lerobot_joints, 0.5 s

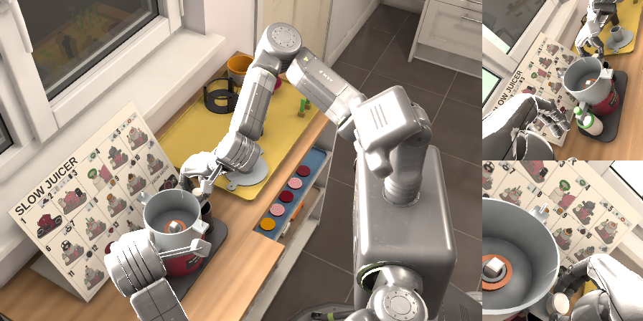R joints 123 32 -108 120 72 -89 110, 466 -118 960, 1 -1 -100, 92 -38 2, 21, tips 14 30 124, 24 66 125, 6 66 125, -10 43 56, -22 42 51. L joints 97 46 -51 91 103 -93 -15, 490 192 1102, 0 0 -100, -41 91 0, 35, tips 15 -22 124, 24 -72 125, 6 -72 125, -10 -40 66, -21 -39 60. Torso joints 219. Base. Camera 261 667 1957, 8 -67 -74, -99 -13 0
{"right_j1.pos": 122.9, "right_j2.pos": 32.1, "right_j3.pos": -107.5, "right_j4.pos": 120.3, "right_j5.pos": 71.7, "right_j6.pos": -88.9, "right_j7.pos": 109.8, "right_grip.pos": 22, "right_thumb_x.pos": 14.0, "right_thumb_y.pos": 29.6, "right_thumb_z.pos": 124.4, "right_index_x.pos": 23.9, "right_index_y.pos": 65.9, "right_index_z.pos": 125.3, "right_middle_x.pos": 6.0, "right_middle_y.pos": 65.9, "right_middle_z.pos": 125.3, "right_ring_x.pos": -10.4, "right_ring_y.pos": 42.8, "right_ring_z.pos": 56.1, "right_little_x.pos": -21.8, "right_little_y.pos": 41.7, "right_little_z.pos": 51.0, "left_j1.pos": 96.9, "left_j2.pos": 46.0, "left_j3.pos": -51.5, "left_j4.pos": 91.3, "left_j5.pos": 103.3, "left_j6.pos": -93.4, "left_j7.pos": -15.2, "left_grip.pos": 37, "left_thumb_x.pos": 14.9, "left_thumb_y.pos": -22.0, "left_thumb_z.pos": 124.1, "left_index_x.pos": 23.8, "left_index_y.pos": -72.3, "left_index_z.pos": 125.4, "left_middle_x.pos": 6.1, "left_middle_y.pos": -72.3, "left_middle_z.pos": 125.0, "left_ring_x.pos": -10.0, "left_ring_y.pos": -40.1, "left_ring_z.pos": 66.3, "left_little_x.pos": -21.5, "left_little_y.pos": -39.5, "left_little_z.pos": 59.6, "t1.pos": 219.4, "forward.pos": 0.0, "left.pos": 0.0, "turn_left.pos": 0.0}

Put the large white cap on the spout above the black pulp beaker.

{"right_j1.pos": 122.6, "right_j2.pos": 32.1, "right_j3.pos": -107.7, "right_j4.pos": 120.4, "right_j5.pos": 71.3, "right_j6.pos": -88.8, "right_j7.pos": 110.1, "right_grip.pos": 7, "right_thumb_x.pos": 16.0, "right_thumb_y.pos": 40.6, "right_thumb_z.pos": 121.4, "right_index_x.pos": 22.9, "right_index_y.pos": 60.9, "right_index_z.pos": 123.3, "right_middle_x.pos": 6.0, "right_middle_y.pos": 59.9, "right_middle_z.pos": 123.3, "right_ring_x.pos": -10.7, "right_ring_y.pos": 42.4, "right_ring_z.pos": 55.6, "right_little_x.pos": -21.4, "right_little_y.pos": 41.6, "right_little_z.pos": 50.9, "left_j1.pos": 92.7, "left_j2.pos": 38.5, "left_j3.pos": -61.2, "left_j4.pos": 98.0, "left_j5.pos": 84.1, "left_j6.pos": -79.7, "left_j7.pos": 10.2, "left_grip.pos": 37, "left_thumb_x.pos": 15.0, "left_thumb_y.pos": -21.7, "left_thumb_z.pos": 124.1, "left_index_x.pos": 23.8, "left_index_y.pos": -72.3, "left_index_z.pos": 125.4, "left_middle_x.pos": 6.1, "left_middle_y.pos": -72.3, "left_middle_z.pos": 125.0, "left_ring_x.pos": -10.0, "left_ring_y.pos": -40.1, "left_ring_z.pos": 66.8, "left_little_x.pos": -21.0, "left_little_y.pos": -39.7, "left_little_z.pos": 59.8, "t1.pos": 219.1, "forward.pos": 0.1, "left.pos": 0.0, "turn_left.pos": 0.0}
